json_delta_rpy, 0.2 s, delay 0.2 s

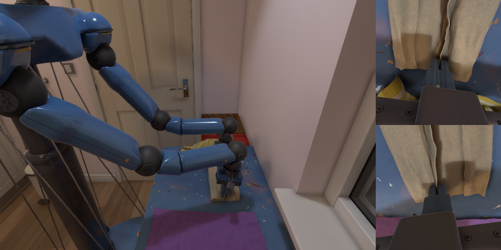R 580 -27 848, -17 0 -99, 99 3 -17, 2. L 578 160 847, -18 -1 -98, -98 -4 18, 2. Base. Camera 494 -612 1504, -7 87 -48, 100 6 -5

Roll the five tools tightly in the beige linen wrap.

{"right": {"position": {"x": 0.6, "y": -0.1, "z": 0.1}, "grip": 0.06}, "left": {"position": {"x": 0.7, "y": -0.2, "z": 0.0}, "grip": 0.10}}
